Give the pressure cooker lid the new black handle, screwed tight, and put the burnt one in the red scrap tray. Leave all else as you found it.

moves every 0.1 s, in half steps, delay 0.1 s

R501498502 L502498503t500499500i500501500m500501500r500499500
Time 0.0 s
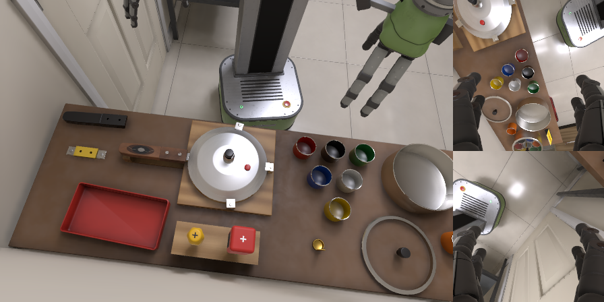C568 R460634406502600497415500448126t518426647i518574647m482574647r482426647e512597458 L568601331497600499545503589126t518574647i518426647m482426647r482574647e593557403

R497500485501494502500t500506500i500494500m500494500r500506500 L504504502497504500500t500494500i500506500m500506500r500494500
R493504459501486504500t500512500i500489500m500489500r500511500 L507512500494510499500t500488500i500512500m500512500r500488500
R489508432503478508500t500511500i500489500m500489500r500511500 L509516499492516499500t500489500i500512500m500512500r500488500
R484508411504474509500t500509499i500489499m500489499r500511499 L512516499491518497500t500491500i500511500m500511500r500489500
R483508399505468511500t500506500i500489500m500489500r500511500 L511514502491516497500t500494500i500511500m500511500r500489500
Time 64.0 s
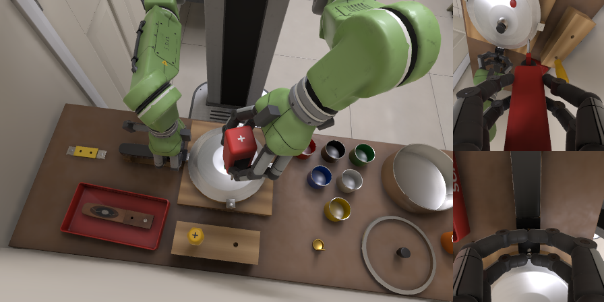C568 R473664316500600500512500599000t518493630i518506630m482510630r482491630e470604394 L509610294452587489522500403035t519525646i518474646m482474646r482525646e558588369

R500504503
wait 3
Rt500500499i500499500m500497499r500503499
Rt500496500i500504500m500501499r500499499
Rt500492501i500508501m500505500r500494500
Rt500491502i500510501m500506500r500493500
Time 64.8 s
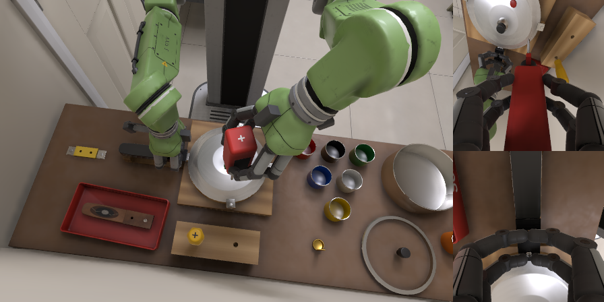C568 R473665316500600500512500599000t518492630i518507630m482510630r482491630e470604394 L509610294452587489522500403035t519525646i518474646m482474646r482525646e558588369

Rt500494501
Rt500497500
hold
hold
R500488500
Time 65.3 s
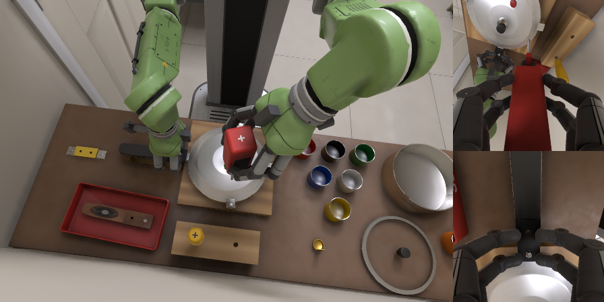C568 R473665317500600500512500599017t518483631i518517631m482516630r482484630e470604394 L509610294452587489522500403035t519525646i518474646m482474646r482525646e558588369

R498468496
R489464479
R477478451500502500500
R465494429500504500500
R459500418500506500500
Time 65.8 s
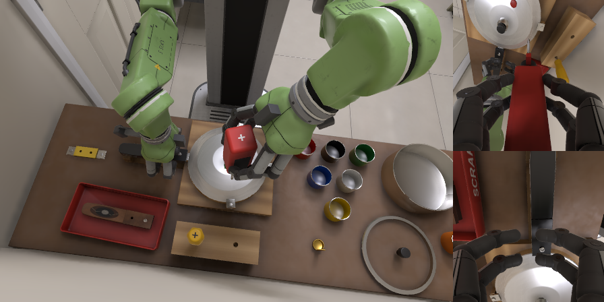C568 R468660307500600500514500599017t518483631i518517631m482516630r482484630e469601384 L510610295452587489522500403035t519525646i518474646m482474646r482525646e558588369

R460504416
R459504415497504500500
R461504419497506500500 L502496504
R462504423497506500500
R468512437
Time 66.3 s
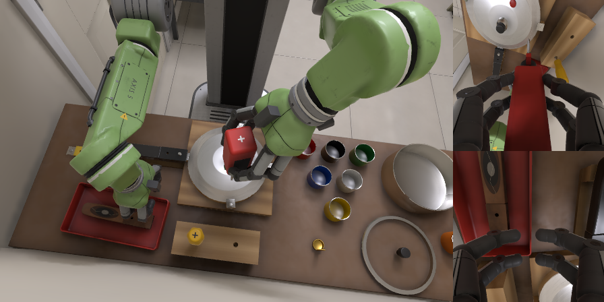C568 R457662285500600501518499598017t518483631i518517631m482516630r482484630e464593361 L509610294452587489522500403035t519525646i518474646m482474646r482525646e558588369

R477522457497502500500
R488532475
R491536483e495486470
R495528490e496488477
Re498496490
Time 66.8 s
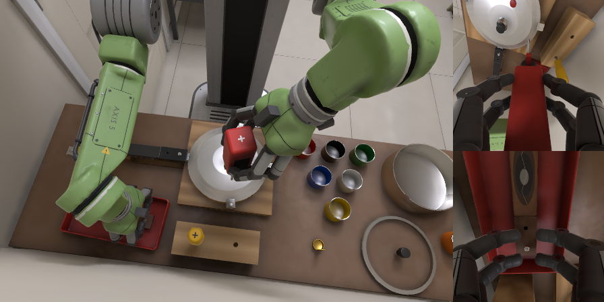C568 R453670276501600501519499598017t518483631i518517631m482516630r482484630e462588351 L509610294452587489522500403035t519525646i518474646m482474646r482525646e558588369

R500502503
hold
hold
hold
R500506503
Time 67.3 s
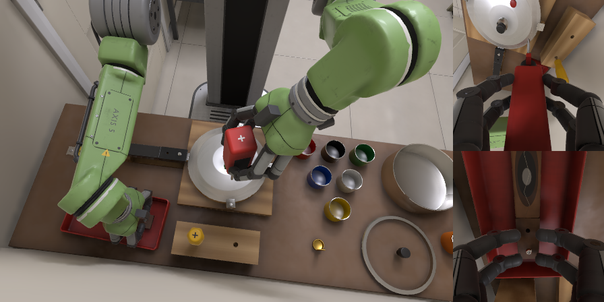C568 R453670276500600500519500598017t518483631i518517631m482516630r482484630e462589351 L509610294452587489522500403035t519525646i518474646m482474646r482525646e558588369

R500514503
R502514504
R502508504
R500502503499500501500
hold
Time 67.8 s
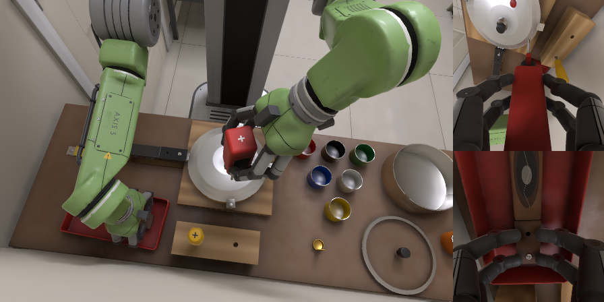C568 R453673276500600500519500598017t518484630i518517630m482516630r482484630e462589351 L510610294452587489522500403035t519525646i518474646m482474646r482525646e558588369

hold
Rt500504500i500497500m500498500r500502500
Rt500506500i500495500m500495500r500505500
hold
Rt500504500i500495500m500496500r500505500
Rt500503500i500496500m500496500r500504500
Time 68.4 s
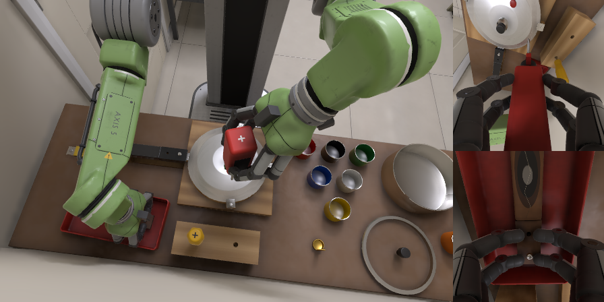C568 R453673276500600500519500598008t518489630i518513630m482513630r482487630e462589351 L510610294452587489522500403035t519525646i518474646m482474646r482525646e558588369

Ri500496501m500496501r500504501
Rt500503501i500496501m500500501r500500501
Rt500503500i500495500m500501500r500499500
Rt500504500
R500498506t500500499i500498499m500497499r500503499
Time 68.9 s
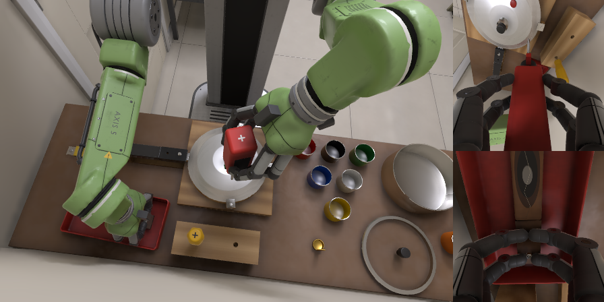C568 R453673276500600500519500598000t518493631i518507631m482511631r482489631e462589351 L510610294452587489522500403035t519525646i518474646m482474646r482525646e558588369

R500494506t500501498i500496497m500493497r500507497
R502488504t500502498i500495497
R500482503
R502478504
R502476504r500506497
